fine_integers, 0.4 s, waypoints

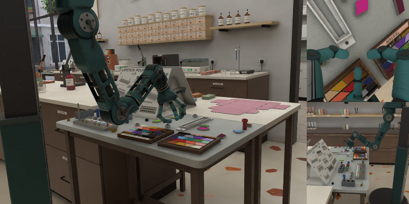R 485 119 51, 21 -36 -91, -55 -81 20, 42, tips 0 -29 137, 25 14 136, -26 15 136. Base. Camera -49 -967 362, 36 92 -18, 93 -37 -5
48521,11942,5090,26977,-7740,4411,4192,0,-2930,13671,2511,1450,13603,-2554,1475,13633,0,0,0

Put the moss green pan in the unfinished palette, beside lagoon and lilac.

61014,10987,4109,27451,-8640,3319,4183,0,-3010,13735,2542,1421,13595,-2583,1445,13625,5,-1,-2
